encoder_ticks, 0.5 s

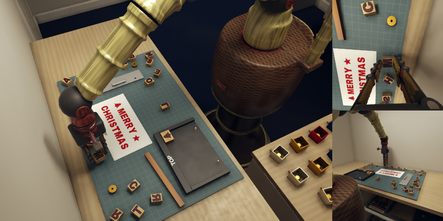R joints -5 53 14 59 0 53 91, 791 73 62, 0 0 -100, 100 7 0, 33. Torso joints 242. Base. Camera 821 562 887, -31 -51 -80, -86 52 0
1987,2650,2208,2724,2050,2656,3083,33,242,0,0,2048

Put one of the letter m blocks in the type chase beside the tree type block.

1975,2575,2231,2795,2051,2642,2850,29,242,0,0,2048
